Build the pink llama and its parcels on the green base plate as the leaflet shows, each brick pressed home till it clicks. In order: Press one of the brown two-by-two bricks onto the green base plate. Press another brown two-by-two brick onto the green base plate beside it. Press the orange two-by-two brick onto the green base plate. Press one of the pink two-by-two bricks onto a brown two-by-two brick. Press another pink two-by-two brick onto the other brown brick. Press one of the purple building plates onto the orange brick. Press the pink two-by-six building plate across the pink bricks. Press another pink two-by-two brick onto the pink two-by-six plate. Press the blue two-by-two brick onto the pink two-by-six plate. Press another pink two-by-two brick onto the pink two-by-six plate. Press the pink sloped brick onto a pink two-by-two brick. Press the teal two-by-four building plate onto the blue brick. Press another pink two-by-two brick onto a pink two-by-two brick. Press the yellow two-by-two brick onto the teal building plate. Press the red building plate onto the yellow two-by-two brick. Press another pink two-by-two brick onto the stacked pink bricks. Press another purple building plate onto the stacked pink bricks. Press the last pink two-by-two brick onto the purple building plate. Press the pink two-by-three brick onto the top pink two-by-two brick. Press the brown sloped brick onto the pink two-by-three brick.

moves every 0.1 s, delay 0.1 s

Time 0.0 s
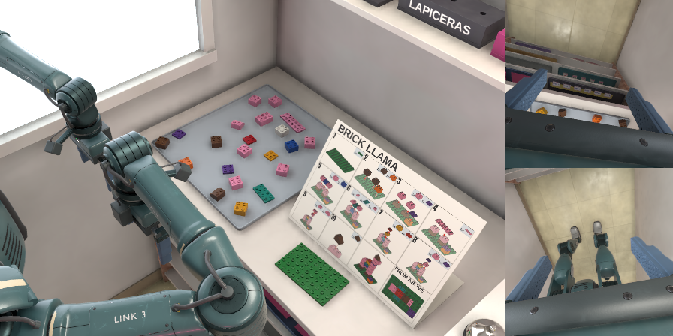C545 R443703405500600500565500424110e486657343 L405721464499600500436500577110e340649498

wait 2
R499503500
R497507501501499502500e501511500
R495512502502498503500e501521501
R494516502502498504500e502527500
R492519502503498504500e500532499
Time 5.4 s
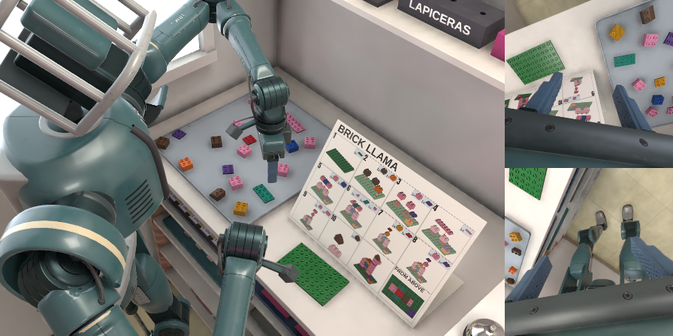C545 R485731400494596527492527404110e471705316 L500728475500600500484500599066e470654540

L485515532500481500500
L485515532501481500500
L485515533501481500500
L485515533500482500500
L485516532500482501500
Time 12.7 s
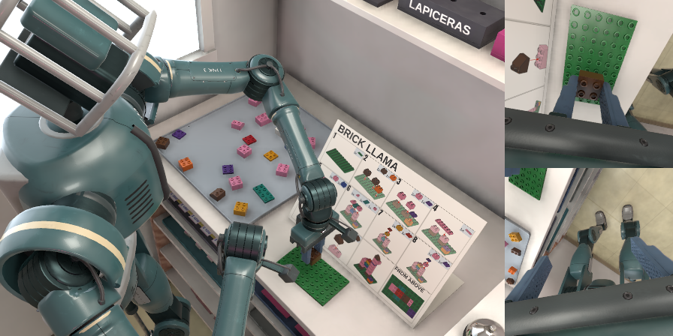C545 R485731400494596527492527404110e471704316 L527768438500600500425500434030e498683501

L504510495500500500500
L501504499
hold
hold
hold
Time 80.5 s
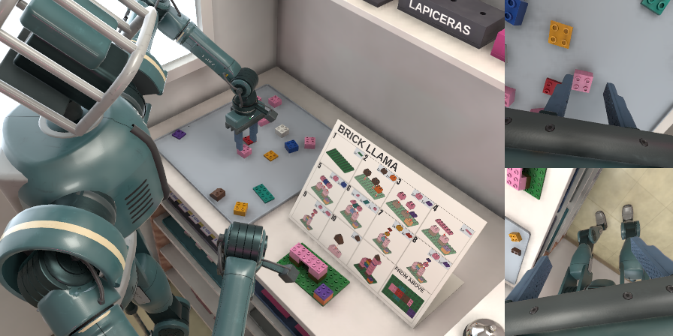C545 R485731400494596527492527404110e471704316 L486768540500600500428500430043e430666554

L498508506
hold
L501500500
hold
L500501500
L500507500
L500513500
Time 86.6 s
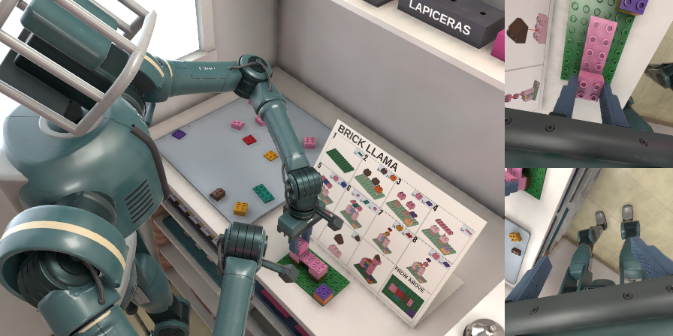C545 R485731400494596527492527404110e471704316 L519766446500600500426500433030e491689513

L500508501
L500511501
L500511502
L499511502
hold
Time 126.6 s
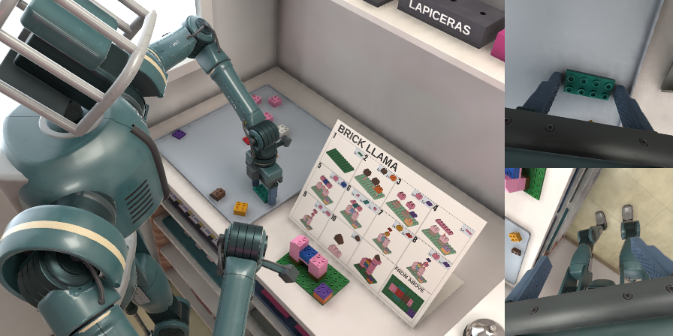C545 R485731400494596527492527404110e471704316 L498780501500600500553500415073e456682546

L500500500500500500460
L500500500500500500460
L500500500500500500460
L500500500500500500490
L500500500500500500490
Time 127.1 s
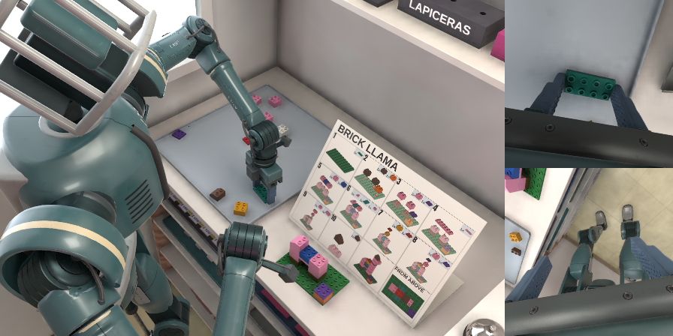C545 R485731400494596527492527404110e471704316 L498780501500600500552500415063e456682546

L500500500500500500490
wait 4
L500491500
L500481498500501500500
L504471491500505500500
L507467483500511500500
L510471477500515500500
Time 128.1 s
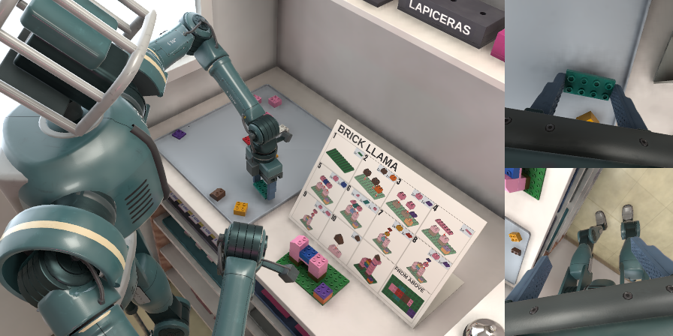C545 R485731400494596527492527404110e471704316 L499773500500600500550500413062e455680547

L510479474500518500500
L512484472500519500500
L512486471500520500500
L512488471500520501500
L513490471500519500500e526501484
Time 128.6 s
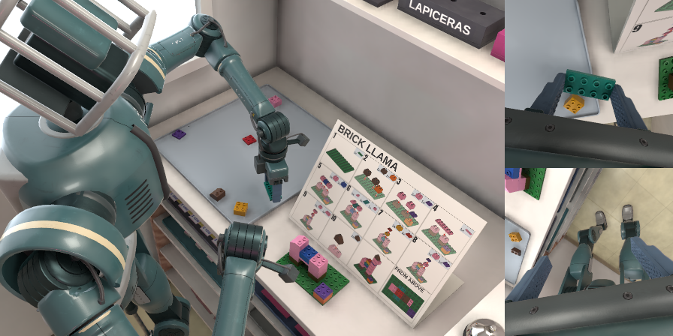C545 R485731400494596527492527404110e471704316 L505761485500600500517500401062e465681542

L513490470500519500500
L513490470500519500500
L513490470500520500500
L513491470500520500500
L513491470500519500500
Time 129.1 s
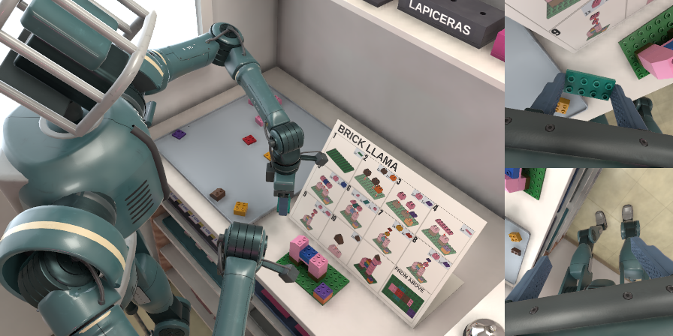C545 R485731400494596527492527404110e471704316 L511757472500600500486500401062e476681535

L512491470500519500500
L512491470500519500500
L513491470499520500500
L513493470499519500500
L513495469500519500500
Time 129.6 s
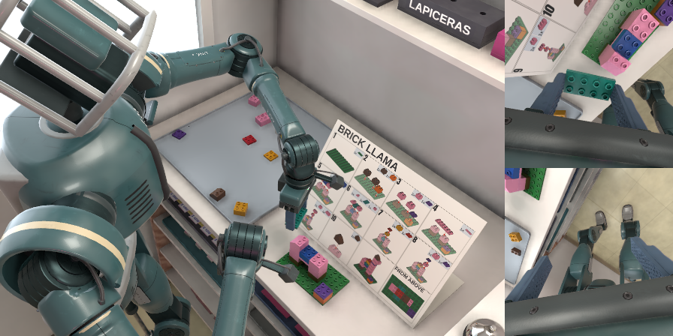C545 R485731400494596527492527404110e471704316 L518752456500600500452500412062e487681523

L513501468500519500500
L513507470500518500500
L509514479500513499500e510504478
L505517489500507499500
L501512496
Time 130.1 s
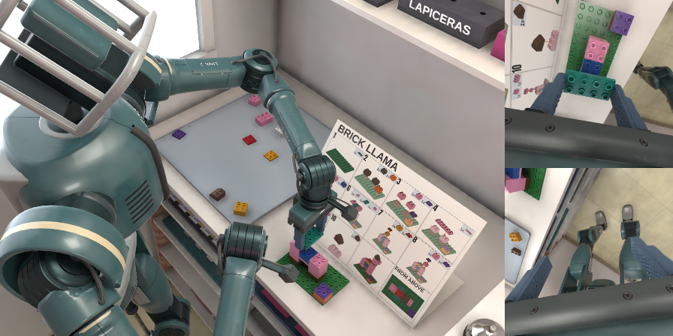C545 R485731399494596527492527404110e471704316 L524754441500600500427500431062e495683509

hold
L501500500500500500500
hold
hold
hold
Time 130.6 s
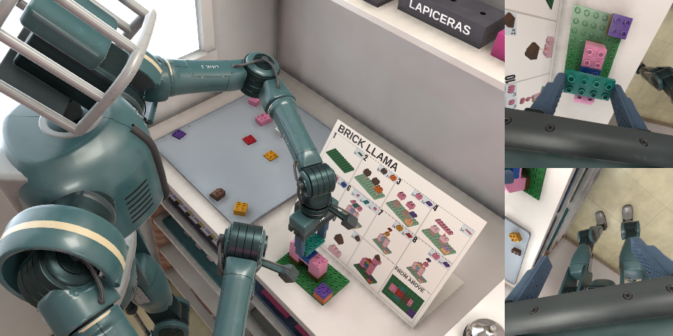C545 R485731400494596527492527404110e471704316 L524757440500600500426500433062e496684507

L500503501
L500507501
L500510501
L500511500
L499510500
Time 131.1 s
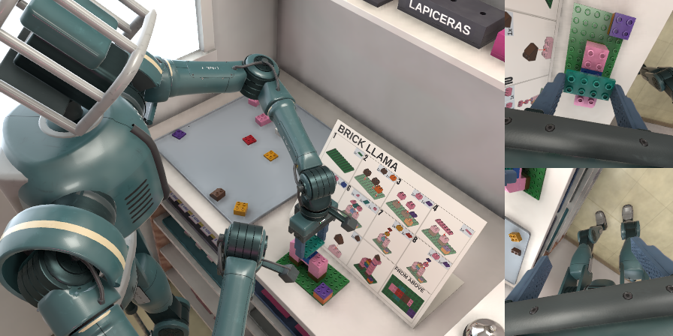C545 R485731400494596527492527404110e471704316 L524760441500600500426500433062e495685507

L499507501
L499503501
hold
hold
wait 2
L500503500
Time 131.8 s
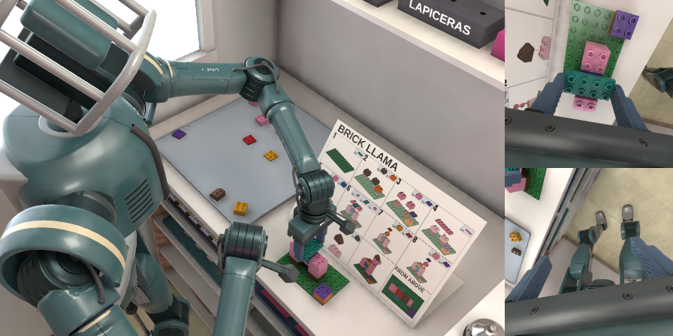C545 R485731400494596527492527404110e471704316 L524762441500600500426500433062e495686507

L499505500
L499505500
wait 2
L500505500
L499508501
L499511501
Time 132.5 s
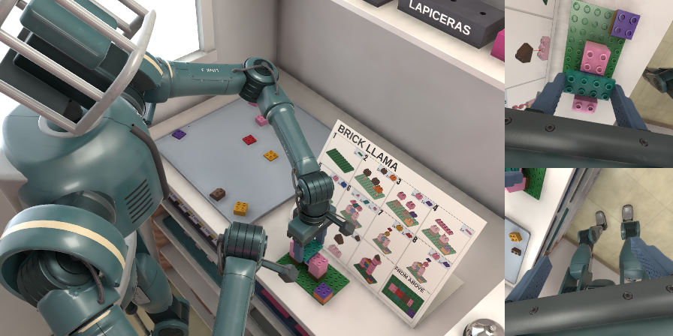C545 R485731400494596527492527404110e471704316 L524764441500600500426500433062e495687507

L499512501
L499511501
hold
hold
L499505501
L499501501500500501512
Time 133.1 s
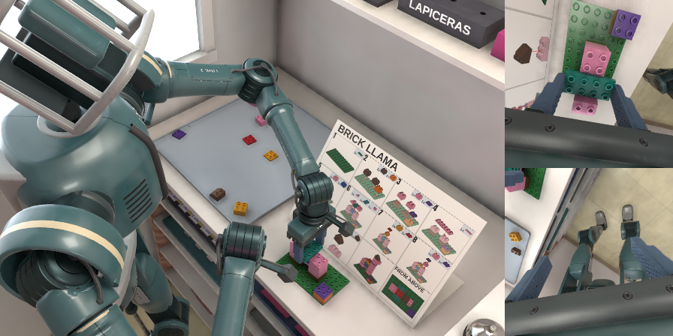C545 R485731400494596527492527404110e471704316 L524764441501600500426500433062e495687507

L499500501
hold
hold
L500498500
L501491500
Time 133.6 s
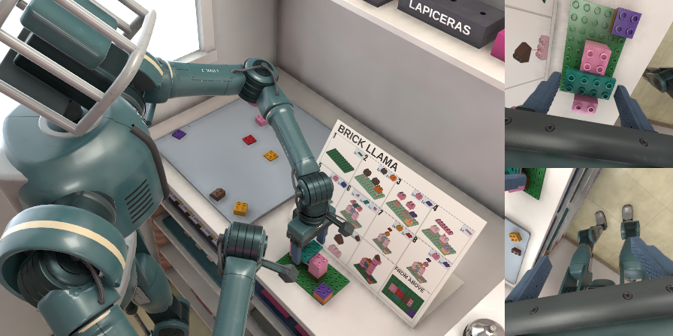C545 R485731400494596527492527404110e471704316 L524764441500600500426500433074e495687507

L500483502
L496475514500499500500
L492472528500497500500
L488480543500493500500
L486493552500488500500
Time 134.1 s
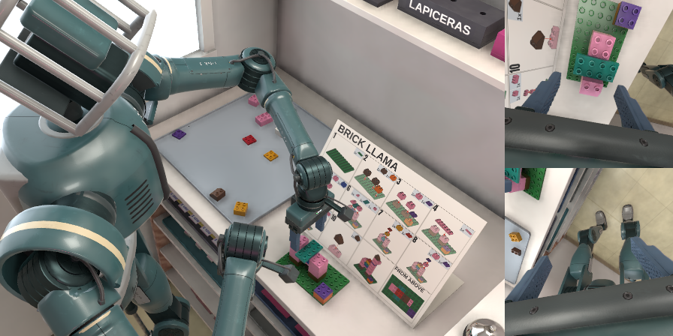C545 R485731400494596527492527404110e471704316 L522754449500600500428500431074e490681518

L484502556500484499500
L484505555499482499469
L484505556499480500500e461491538
L485505556500480500500
L485505555500480499500
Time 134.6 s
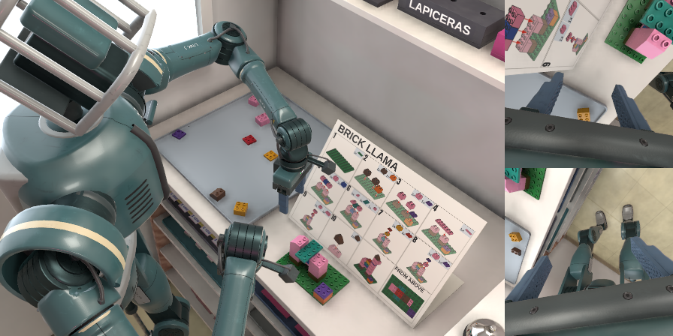C545 R485731400494596527492527404110e471704316 L514754475501600499449500414064e475679536

L484506556500481499500
L485505556500481499500
L485505556500481499500
L486505556500480499500
L487505556500480499500
